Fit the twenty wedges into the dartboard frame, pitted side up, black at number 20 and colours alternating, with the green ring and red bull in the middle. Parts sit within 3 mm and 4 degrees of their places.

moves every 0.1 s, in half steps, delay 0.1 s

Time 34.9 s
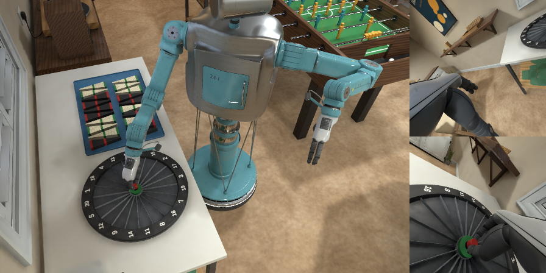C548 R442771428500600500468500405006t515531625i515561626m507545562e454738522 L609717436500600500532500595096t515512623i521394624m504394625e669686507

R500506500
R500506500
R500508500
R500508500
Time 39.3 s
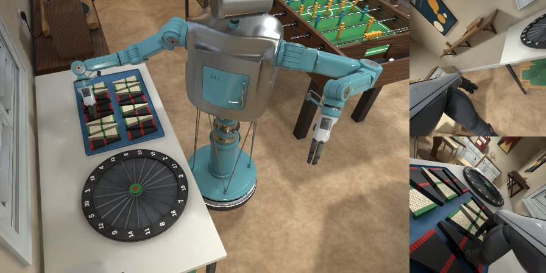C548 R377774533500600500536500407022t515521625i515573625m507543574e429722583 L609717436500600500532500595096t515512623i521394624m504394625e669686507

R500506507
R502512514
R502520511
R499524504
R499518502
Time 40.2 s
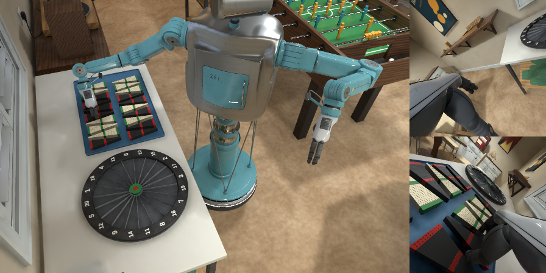C548 R377778535500600500536500407022t515521625i515573625m507543574e429723583 L609717436500600500532500595096t515512623i521394624m504394625e669686507

Rt500506500i500495500
Ri500495500
Rt500502500i500498500
Rt500504499i501496499
R500502500t500508498i501492498m500500497
Rt500509498i501491498
Rt501510498i501491498m500500497
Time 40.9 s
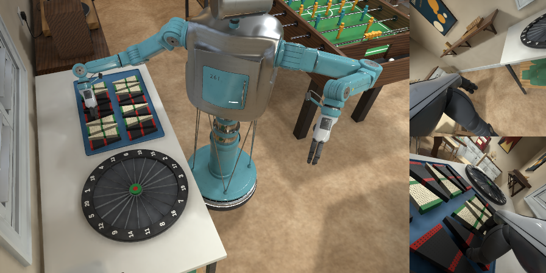C548 R377778535500600500536500407016t515525624i515569625m507543572e429723583 L609717436500600500532500595096t515512623i521394624m504394625e669686507

Ri501491498m500500497
Rm500500497
Rm500500497
hold
Rm500500497
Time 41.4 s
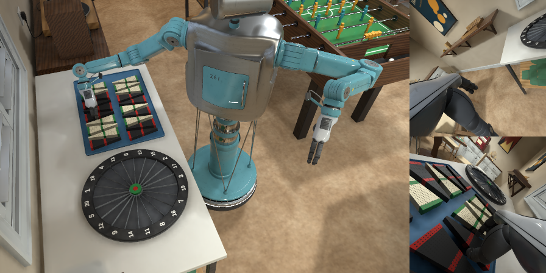C548 R377778535500600500536500407016t515525624i515569625m507543568e429723583 L609717436500600500532500595096t515512623i521394624m504394625e669686507

hold
R500498500m500500497
R500484500
R500466497
R506440482500504500500m500501499
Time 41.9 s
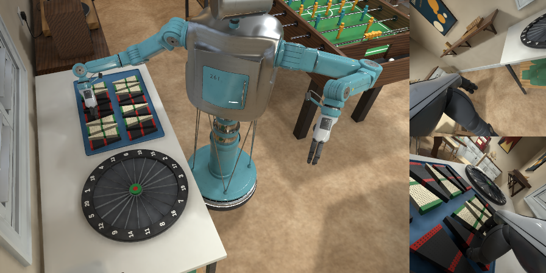C548 R377777535500600500536500407016t515525624i515569625m507543564e429723583 L609717436500600500532500595096t515512623i521394624m504394625e669686507

R516426462501508498500
R531444424501514498500
R543474388500520500500
R550494371498524499500
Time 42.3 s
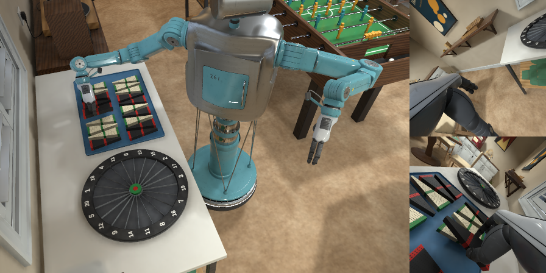C548 R380765527500600501531501405016t515525624i515569625m507544563e429722584 L609717436500600500532500595096t515512623i521394624m504394625e669686507

R551498366498524499500
R551500366497524500500
R551500366497524500500
R554500366498524499500e507528420
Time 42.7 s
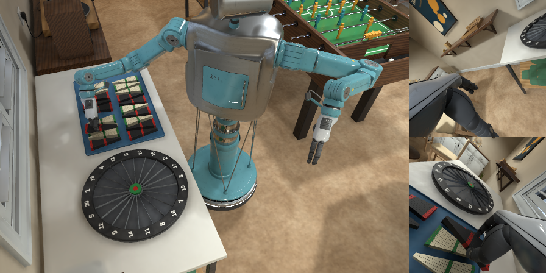C548 R391764499500600501514501401016t515525624i515569625m507544563e430727575 L609717436500600500532500595096t515512623i521394624m504394625e669686507

R552500365500524500500e510528408
R552500365499524502500
R551500366499526502500
R551500366497526500500
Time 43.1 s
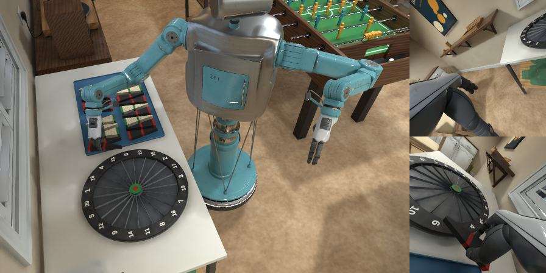C548 R401764471500600501496501400016t515525624i515569625m507544563e431732556 L609717436500600500532500595096t515512623i521394624m504394625e669686507

R550502368497524500500
R546508380499520502500
R539514400499518502500
R525526439
